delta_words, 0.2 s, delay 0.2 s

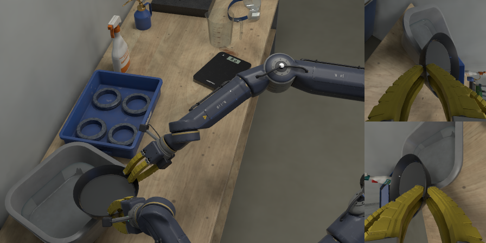R -226 1339 1078, -75 64 -20, 46 71 53, 4. L -260 1338 940, -58 64 50, -19 -71 68, 3. Camera 1554, -3 71 70, 100 5 0

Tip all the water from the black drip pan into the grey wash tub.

R left 2 up 1 near 2 tipnear 2 cw 2 close 4 L left 2 up 2 near 1 tipaway 0 close 3
